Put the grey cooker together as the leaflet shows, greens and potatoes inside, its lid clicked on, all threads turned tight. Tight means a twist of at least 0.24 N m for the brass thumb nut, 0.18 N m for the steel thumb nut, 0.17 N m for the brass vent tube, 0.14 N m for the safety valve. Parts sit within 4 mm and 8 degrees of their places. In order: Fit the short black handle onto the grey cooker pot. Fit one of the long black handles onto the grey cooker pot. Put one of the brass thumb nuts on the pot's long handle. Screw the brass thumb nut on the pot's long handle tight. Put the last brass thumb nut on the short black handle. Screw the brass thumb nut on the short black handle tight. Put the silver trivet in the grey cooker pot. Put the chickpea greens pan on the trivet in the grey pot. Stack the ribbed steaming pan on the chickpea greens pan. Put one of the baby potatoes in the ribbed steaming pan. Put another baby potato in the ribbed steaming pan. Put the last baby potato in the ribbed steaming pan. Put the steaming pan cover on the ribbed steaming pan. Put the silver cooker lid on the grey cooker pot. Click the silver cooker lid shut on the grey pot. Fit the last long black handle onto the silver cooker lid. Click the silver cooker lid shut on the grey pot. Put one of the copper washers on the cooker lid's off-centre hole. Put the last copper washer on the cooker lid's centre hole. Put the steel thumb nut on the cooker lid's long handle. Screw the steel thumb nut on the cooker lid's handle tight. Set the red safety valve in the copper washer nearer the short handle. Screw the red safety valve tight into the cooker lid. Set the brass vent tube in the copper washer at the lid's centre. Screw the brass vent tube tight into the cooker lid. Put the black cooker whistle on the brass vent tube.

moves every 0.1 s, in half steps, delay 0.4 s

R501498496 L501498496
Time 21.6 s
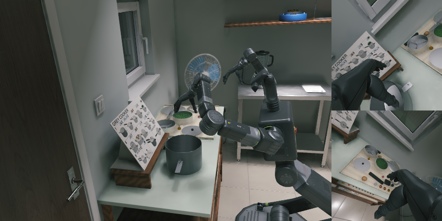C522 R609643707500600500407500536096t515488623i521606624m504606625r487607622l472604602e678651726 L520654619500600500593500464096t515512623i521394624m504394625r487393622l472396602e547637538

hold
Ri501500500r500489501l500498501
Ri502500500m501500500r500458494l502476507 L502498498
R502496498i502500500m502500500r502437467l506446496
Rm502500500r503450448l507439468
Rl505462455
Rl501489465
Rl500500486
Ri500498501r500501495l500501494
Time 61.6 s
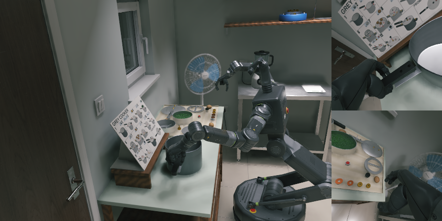C522 R603677778500600500418500558063t515507624i524586625m507586625r490541565l479539559e690647801 L502690537499600500598501479023t515472624i524435625m506435625r490457556l478458551e593671553

L502506500
L502506500
L502508500
L502508500
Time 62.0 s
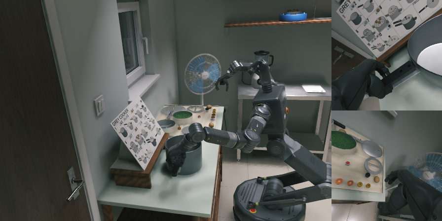C522 R603677778500600500418500558063t515507624i524586625m507586625r490541565l479539559e690647801 L502693538498600500598502479023t515472624i524435625m506435625r490457556l478458551e594672552

L502508500
L504508503
L504508503
L502506502
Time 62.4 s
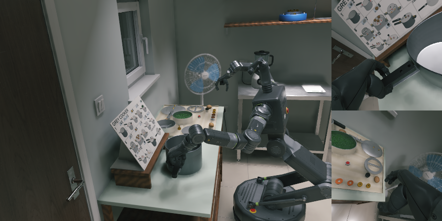C522 R603677778500600500418500558063t515507624i524586625m507586625r490541565l479539559e690647801 L502695538498600500598502479023t515472624i524435625m506435625r490457556l478458551e595673552

L500506500
L502508500
L502506500
Lt502481494m500510495
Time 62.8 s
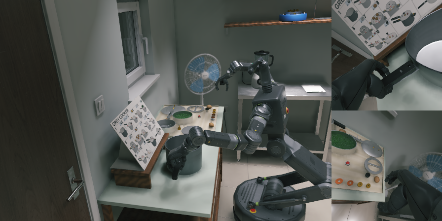C522 R603677778500600500418500558063t515507624i524586625m507586625r490541565l479539559e690647801 L502697538498600500598502479023t515472624i524435625m506435625r490457556l478458551e596673551

hold
hold
Lt501490498i500505499m500505499
Lt499500500i500499500m500500501
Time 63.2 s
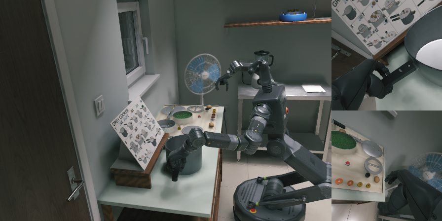C522 R603677778500600500418500558063t515507624i524586625m507586625r490541565l479539559e690647801 L502699538498600500598502479023t515472624i524435625m506435625r490457556l478458551e597673551

Lt500501500m500499500
Lt500501500i500498500m500499500
Lt500502500i500498500m500498500
Lt500502500i500497500m500497500
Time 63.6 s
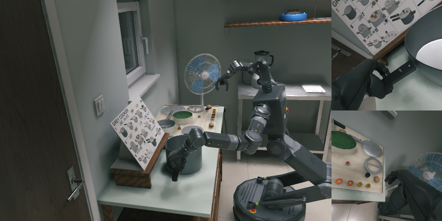C522 R603677778500600500418500558063t515507624i524586625m507586625r490541565l479539559e690647801 L502699537498600500598502479023t515473624i524435625m506435625r490457556l478458551e597673551

Lt500506500i500494500m500493500r500502503l500501503
Lr501503504
Lr500500505l501502506
Lr500500503l501501503
Li500499500r500500502
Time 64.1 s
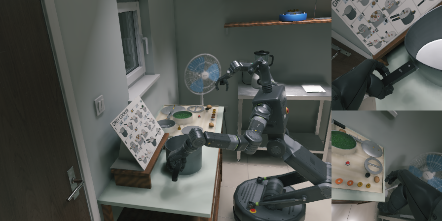C522 R603677778500600500418500558063t515507624i524586625m507586625r490541565l479539559e690647801 L502699537498600500598502479030t515476624i524431625m506432625r490457556l478458551e597673551

Lr500500502l500500502
Lr500500502
Lr500500502
Lr500500502l500500502
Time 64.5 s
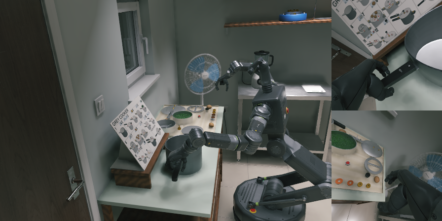C522 R603677778500600500418500558063t515507624i524586625m507586625r490541565l479539559e690647801 L502699537498600500598502479040t515481624i524426625m506426625r490459561l478460556e597673551

L502496502
L502482502r500500502l501500501
L502468502r500501501l501501501
L502460502r500501501
L502462502
L502476500
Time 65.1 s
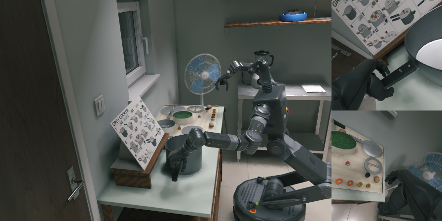C522 R603677778500600500418500558063t515507624i524586625m507586625r490541565l479539559e690647801 L502699538498600500598502479041t515481624i524426625m506426625r490459565l478460559e597673551

hold
hold
hold
Li499498501m500501499
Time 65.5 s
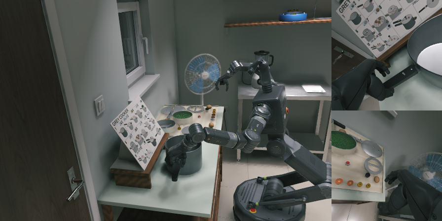C522 R603677778500600500418500558063t515507624i524586625m507586625r490541565l479539559e690647801 L502692538498600500598502479041t515481624i524426625m506426625r490460566l479461560e595672552

Lt500507501i498491502m500510495
Lt500518501i495480501m499522480
Lt500526499i495474498m500528461
Lt501524498i494479497m501519457
Li496489497m501507473
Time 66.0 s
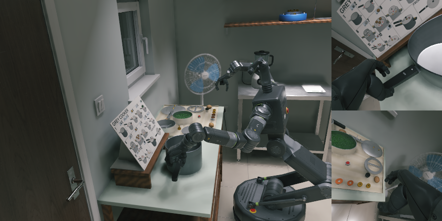C522 R603677778500600500418500558063t515507624i524586625m507586625r490541565l479539559e690647801 L502692537498600500598502479041t515481624i523424626m506427625r490460566l479461560e594672552

Lm500501489
Lm500500497
Lm500500498
hold
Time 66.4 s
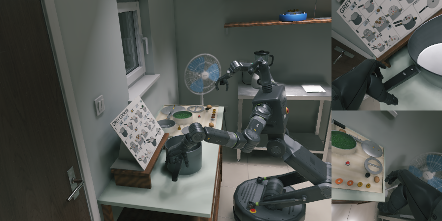C522 R603677778500600500418500558063t515507624i524586625m507586625r490541565l479539559e690647801 L502692537498600500598502479068t515509624i517396624m506456581r490460566l479461560e594672552

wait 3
R502486500 L504478503
R502468500500502500500 L505458509t499493501i499509502
R502446502500504500500 L514448534500504500500t499488501i499515502
R502430502500506500500 L524450564500508500500t500485501i500517501
R502416502500506500500 L534466589500510500500t500488500i500512500
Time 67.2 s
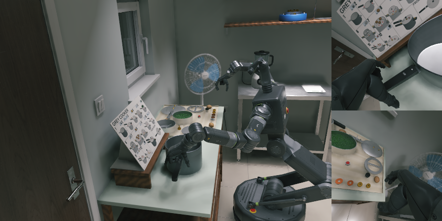C522 R603677778500600500418500558063t515507624i524586625m507586625r490541565l479539559e690647801 L502692537498600500598502479072t516512623i516395624m506456574r490460566l479461560e594672552

R504408501500508500500e482454481 L541486602500512500500t500488500i500511500
R502412500500508500500e485454480 L544498609500514498500t500487500i500512500
R502424500500506500500e484460482 L541498611500514498500t500487500i500511500
R502444502500504500500 L541498611502512498500t500490500i500505500e513510492
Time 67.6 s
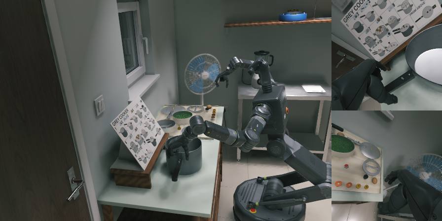C522 R603667778500600500420500560063t515507624i524586625m507586625r490541565l479539559e688644800 L504683544498600500597502476053t515500624i515409626m506456574r490460566l479461560e594671552

R502462502 L541498611502512498500t500498500i500503500e509508495
R502482502 L541498613502514498500t500498500e500506498
L541498613500514500500i500504500e496500499
R502498500 L541498613502514500500t501491498i501511498m500500498r500500498l500499498e492496503
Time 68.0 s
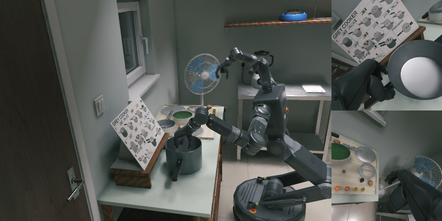C522 R603649777500600500423500564063t515507624i524586625m507586625r490541565l479539559e685635796 L512682565498600499595502468030t515485624i515424625m506457574r490460566l479461560e600674549

L541498611502514498500t500497500i500503500m500499500r500500499l500500499e485494506
L541498611500514498500t500501500i500497500m500500501r500500501
L541498611500512498500r500500501l500500501
L541496611502512500500
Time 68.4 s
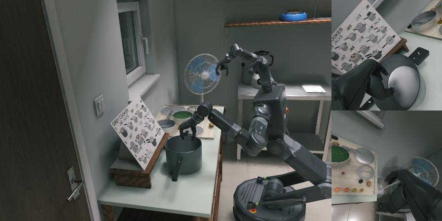C522 R603645778500600500424500564063t515507624i524586625m507586625r490541565l479539559e684633795 L520682588498600500591502459024t515481624i515426625m506457574r490460566l479461560e601675549

L542498609502514500500
L541498611500514500500
L541502611500512498500
L542504609500512498500
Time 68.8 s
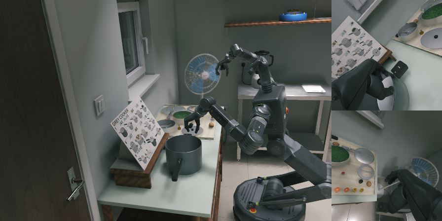C522 R603645777500600500423500564063t515507624i524586625m507586625r490541565l479539559e683633795 L528682611499600500587501451022t515479624i515428625m506457574r490460566l479461559e597673551

L542506609502514500500e445468545
Re504496499 L542508609502514500500e445462549
R504498501 L542510609500512500500
L542514607500512500500
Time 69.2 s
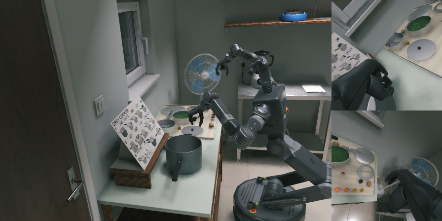C522 R603645778500600500424500564063t515507624i524586625m507586625r490541565l479539559e683633795 L536682634499600500582501443023t515479624i515427625m506457575r490460566l478461560e587669556

L540514608502514500500
L540518606502514500500e446470584
L542518605500512500500e446470587
L542520605500512500500e453472595
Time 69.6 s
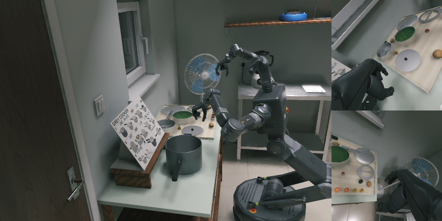C522 R603645778500600500423500564063t515507624i524586625m507586625r490541565l479539559e684632795 L544684656499600500577501436023t515479624i515427625m506457575r490460566l478461560e575662567

L540524606500512500500
L540524606502512500500
L540524604502512500500
L540524604502512500500
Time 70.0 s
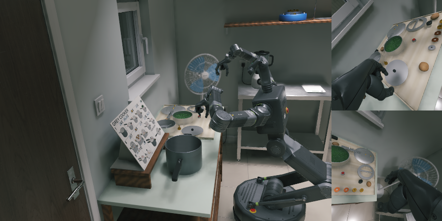C522 R603645778500600500424500564063t515507624i524586625m507586625r490541565l479539559e684632795 L552688679499600500571501429023t515479624i515427625m506457575r490460566l478461560e563655583

L540524604502512500500e485494611
L541524602502512500500
L540524604500514500500
L538524604500514500500
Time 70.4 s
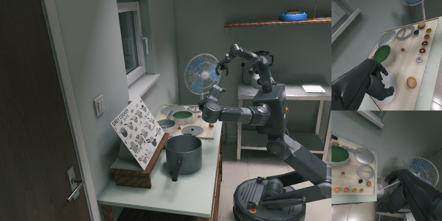C522 R603645778500600500424500564063t515507624i524586625m507586625r490541565l479539559e684632795 L560693701499600500564500423023t515479624i515427625m506457575r490460566l478461560e555652605

L539524602502512500500e512510605
L539524602502512500500e519508599
L539524602502512500500
L538524604502512500500
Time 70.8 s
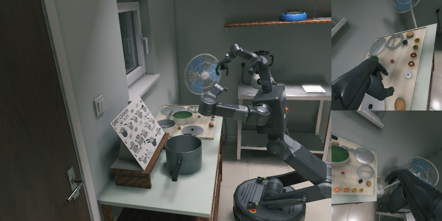C522 R603645778500600500424500564063t515507624i524586625m507586625r490541565l479539559e684632795 L568699723500600500557500418023t515479624i515427625m506457575r490460566l478461560e552652629

L539524602502512500500
L535526596502512500500e540522588
L531528585502510500500e540520574
L519532555502506500500e527526550
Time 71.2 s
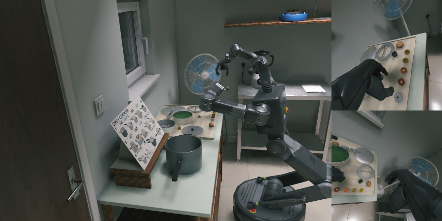C522 R603645778500600500424500564063t515507624i524586625m507586625r490541565l479539559e684632795 L576704745500600499549500413023t515479624i515427625m506457575r490460566l478461560e556654651

L509530523e511534524
L500520502e499528506
hold
hold
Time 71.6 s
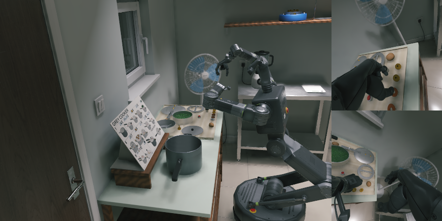C522 R603645778500600500424500564063t515507624i524586625m507586625r490541565l479539559e684632795 L584711766500600499542499409023t515479624i515427625m506457575r490460566l478461560e564659669

hold
hold
L500498498
hold
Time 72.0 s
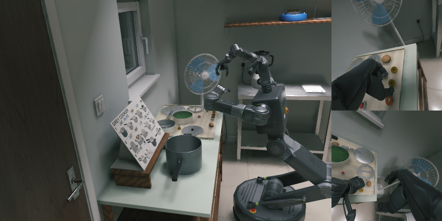C522 R603645778500600500423500564063t515507624i524586625m507586625r490541565l479539559e684632795 L585715769500600500541500409023t515479624i515427625m506457575r490460566l478461560e565664672

hold
L501498496500502500500
hold
hold
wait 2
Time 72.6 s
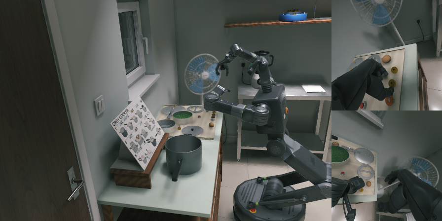C522 R603645778500600500424500564063t515507624i524586625m507586625r490541565l479539559e684632795 L584715769500600500541500409023t515479624i515427625m506457575r490460566l478461560e565664672

hold
L501498496
R499498496 L499498494
hold
L501498496
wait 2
L500498498
